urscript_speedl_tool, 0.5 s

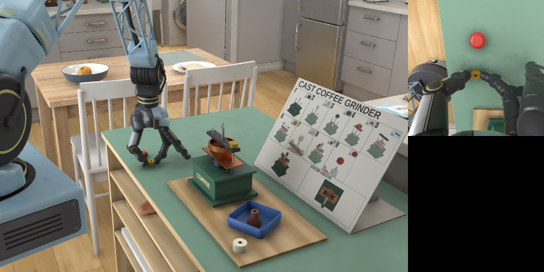R -162 634 1305, 0 100 0, 90 0 44, 18, tips 0 -23 176, 30 108 170, 0 18 178, -30 108 170. Camera 1445, 0 39 92, 100 0 0

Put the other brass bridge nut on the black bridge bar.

speedl(in_tool([-0.083, 0.055, -0.135, -0.01, 0.00, -0.51]), a=5)
rq_move(250)
set_thumb([0.000, 0.000, 0.000])
set_index([0.000, -0.009, 0.005])
set_middle([0.000, 0.000, 0.000])
set_ring([0.000, -0.002, 0.002])
